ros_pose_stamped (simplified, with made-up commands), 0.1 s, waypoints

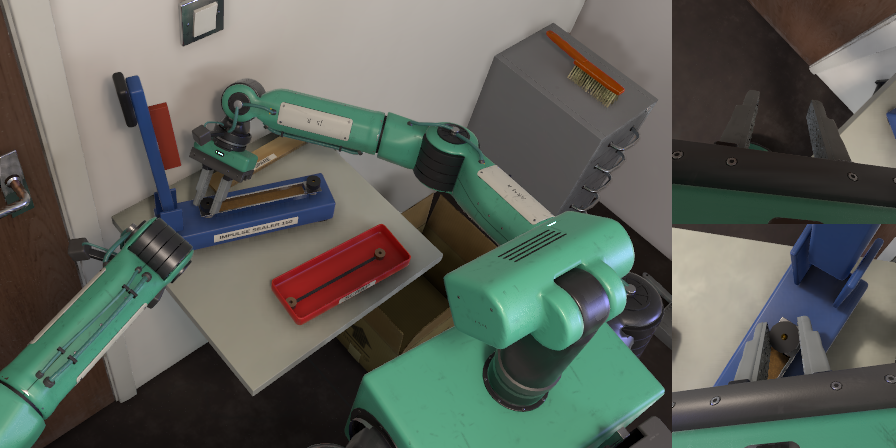R 682 100 92, -29 50 -81, 87 50 0, 26. L 511 345 177, 30 29 -91, 69 -72 0, 46. Base. Camera -94 466 1216, 45 -40 -80, -53 -84 12
right_pose: {position: {x: 0.6824, y: 0.1005, z: 0.0922}, orientation: {x: -0.478, y: -0.824, z: -0.152, w: 0.264}}
right_gripper: {position: 0.0259}
left_pose: {position: {x: 0.5106, y: 0.3449, z: 0.1772}, orientation: {x: -0.906, y: -0.366, z: -0.198, w: 0.082}}
left_gripper: {position: 0.0458}
base: {forward: 0.0000, left: 0.0000, turn_left: 0.000}

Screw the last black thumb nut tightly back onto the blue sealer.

right_pose: {position: {x: 0.6821, y: 0.0989, z: 0.0922}, orientation: {x: -0.673, y: -0.674, z: -0.218, w: 0.215}}
right_gripper: {position: 0.0205}
left_pose: {position: {x: 0.5105, y: 0.3448, z: 0.1775}, orientation: {x: -0.906, y: -0.366, z: -0.198, w: 0.083}}
base: {forward: 0.0001, left: 0.0001, turn_left: 0.000}
